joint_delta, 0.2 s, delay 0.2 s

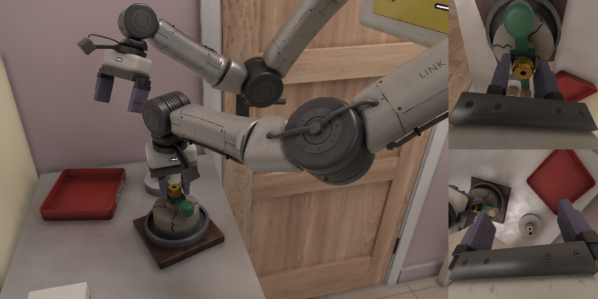R joints 24 12 5 100 29 -102 147, 565 -286 284, 37 29 -88, 61 -79 0, 94. L joints 47 -11 -72 56 -138 85 150, 484 -139 136, 0 0 -100, 100 -3 0, 36. Torso joints 669. Base. Camera 592 510 611, -28 -82 -51, -95 32 0

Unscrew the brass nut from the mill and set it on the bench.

L519506468504535491331500 B500500500
